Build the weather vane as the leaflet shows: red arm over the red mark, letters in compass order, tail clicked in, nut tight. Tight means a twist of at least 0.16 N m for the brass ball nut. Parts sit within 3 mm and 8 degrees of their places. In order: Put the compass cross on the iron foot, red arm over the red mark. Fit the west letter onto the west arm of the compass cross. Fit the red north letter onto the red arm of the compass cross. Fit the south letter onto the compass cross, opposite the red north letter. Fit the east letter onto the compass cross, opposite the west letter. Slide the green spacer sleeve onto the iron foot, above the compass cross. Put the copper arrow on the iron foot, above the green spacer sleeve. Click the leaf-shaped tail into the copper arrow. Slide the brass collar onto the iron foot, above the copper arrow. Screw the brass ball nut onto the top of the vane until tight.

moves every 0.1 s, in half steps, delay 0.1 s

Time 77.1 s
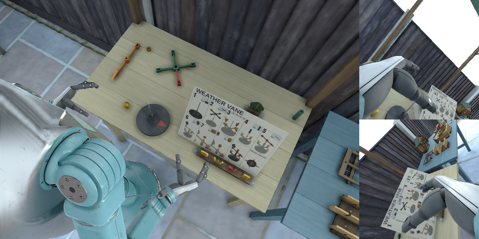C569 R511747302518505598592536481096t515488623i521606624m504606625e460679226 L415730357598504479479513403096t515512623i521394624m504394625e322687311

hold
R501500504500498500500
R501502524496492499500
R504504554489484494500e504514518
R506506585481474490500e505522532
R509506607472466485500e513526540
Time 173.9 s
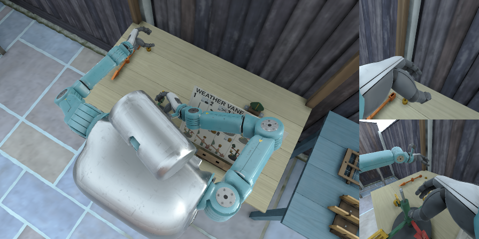C569 R476771369429570501500498600046t515516625i524577626m506577625e576719320 L462771459576558530530511405056t515489624i521418626m504417625e387749365

L478532503481482506500e535536484
L485520499486488503500e524522489
L494510499
L498504498498498500500
hold
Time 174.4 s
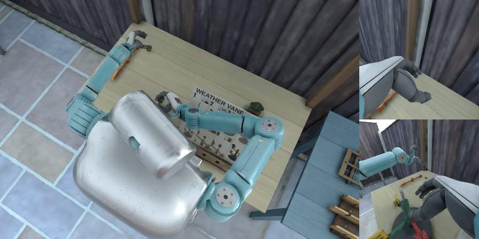C569 R476771369429570501500498600046t515516625i524577626m506577625e576719320 L458778460570564531541500409056t515489624i521418626m504417625e395757361

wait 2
Lt500501500i500499500
Lt500506501i500493501m500496500
Lt500514501i501488501m501489501
Lt500519499i502481499m502481500
Lt500517498i502484498m502481500
Lm501487499
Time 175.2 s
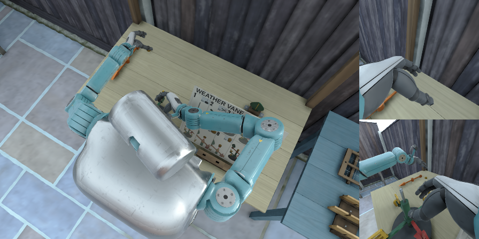C569 R476771369429570501500498600046t515516625i524577626m506577625e576719320 L458778460570564531541500409082t515502625i522405626m505406626e395757361

Li501496499
hold
hold
L487510497500492500500t500491501i500505501m500505500
L470520494500484500500t500485501i500511501m500511500
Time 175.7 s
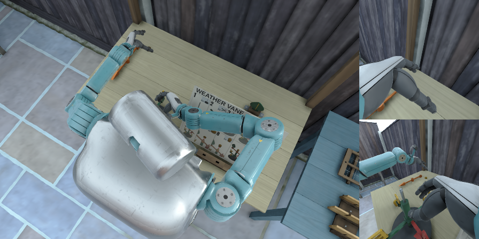C569 R476771369429570501500498600046t515516625i524577626m506577625e576719320 L458778460570564532541500409096t515512623i524394624m506394625e395757361

L455530489500476500500t500485501i500512501m500512500
L444534487500472500500t500488500i500511500m500512500
L437538485500468500500t500494500i500510500m500511500
L435538485500466502500t500496500i500504500m500505500
L435538485500466502500i500504500m500504500
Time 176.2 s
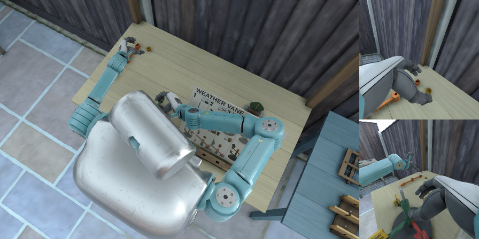C569 R476771369429570501500498600046t515516625i524577626m506577625e576719320 L444786457560564547562500421066t515493624i524413626m506412625e397764351

L438538487500466500500t500494500i500501500m500501500
L442544486500466500500t500499500m500502500
L448548489500468500500t500497500i500501500m500502500
L466546493500472500500t500502500m500501500e539516479
L483538496500480500500t500502500
